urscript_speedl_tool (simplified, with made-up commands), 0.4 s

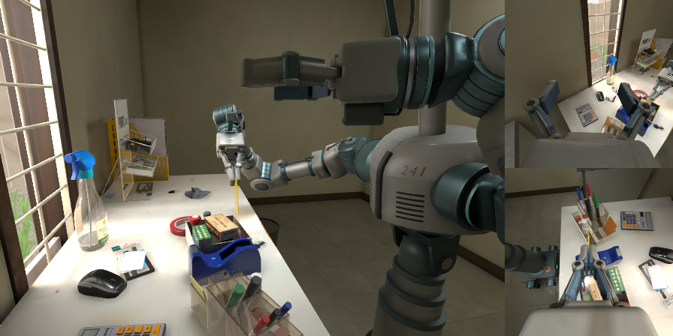R -37 195 627, 16 61 -77, -98 2 -19, 0. L 9 -14 317, -93 7 36, 36 11 93, 96. Base. Camera 429, 1 26 97, 100 -3 0

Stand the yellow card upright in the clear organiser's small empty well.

right: speedl(in_tool([0.068, 0.079, 0.190, 0.36, -0.53, -0.64]), a=5)
right: rq_move(255)
left: speedl(in_tool([-0.001, -0.002, -0.002, 0.00, 0.00, 0.00]), a=5)
left: rq_move(0)
set_base([0.000, 0.000, 0.000])
